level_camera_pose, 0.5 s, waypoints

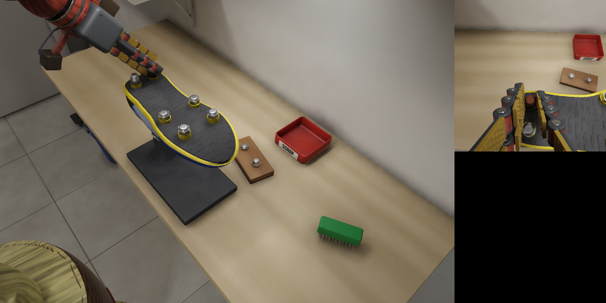R -150 386 560, 41 81 42, 71 1 -70, 17. Camera 632, 0 75 66, 100 1 0
R462596390541581542571501430017

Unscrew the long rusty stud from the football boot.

R462597390547581535560499420027
